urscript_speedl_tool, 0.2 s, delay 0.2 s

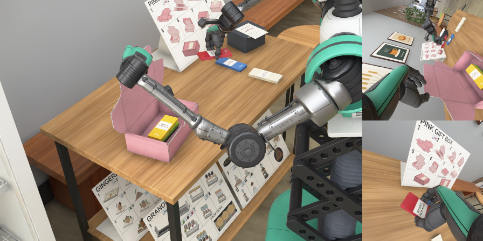R 65 921 1567, -7 100 -4, -34 2 94, 44, tips 15 19 124, 21 78 125, 4 78 125, -12 78 121, -27 76 109. L -180 736 1154, -43 76 49, -41 32 -85, 22, tips 15 -28 124, 21 -65 125, 4 -65 125, -12 -67 122, -28 -68 109. Base. Camera 1040, -4 62 79, 100 6 0

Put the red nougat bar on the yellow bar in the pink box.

speedl(in_tool([0.169, -0.137, 0.026, 0.03, -0.02, -0.49]), a=5) # right
rq_move(177) # right
set_thumb([0.000, 0.000, 0.000]) # right
set_index([0.000, 0.000, 0.000]) # right
set_middle([0.000, 0.000, 0.000]) # right
set_ring([0.000, 0.000, 0.000]) # right
set_little([0.000, 0.000, 0.000]) # right
speedl(in_tool([0.000, 0.000, 0.000, 0.00, 0.00, 0.00]), a=5) # left
rq_move(196) # left
set_thumb([0.000, 0.000, 0.000]) # left
set_index([0.000, 0.000, 0.000]) # left
set_middle([0.000, 0.000, 0.000]) # left
set_ring([0.000, 0.000, 0.000]) # left
set_little([0.000, 0.000, 0.000]) # left
set_base([0.000, 0.000, 0.00])
